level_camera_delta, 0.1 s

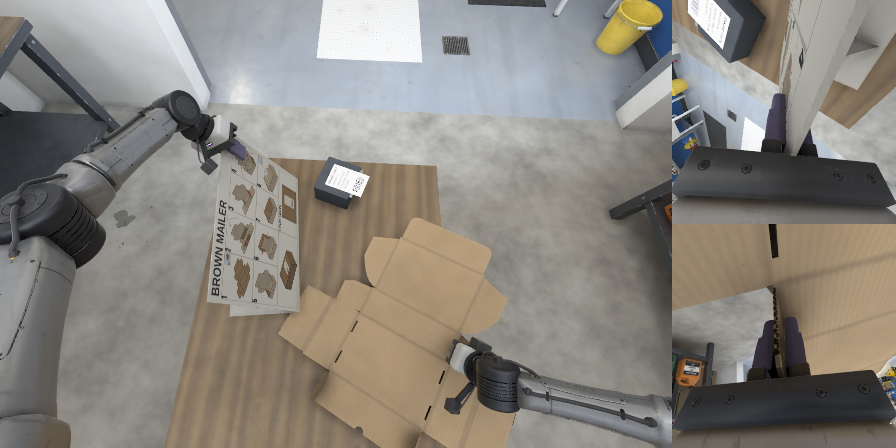R 298 794 -3, 0 95 32, -92 -13 37, 7. L -248 649 462, 50 86 4, -86 50 -5, 3. Base. Head 3 68. Camera 1669, 0 93 38, 100 0 0

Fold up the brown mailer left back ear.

R493499534507487504493 L518522487499506498497 B500500500
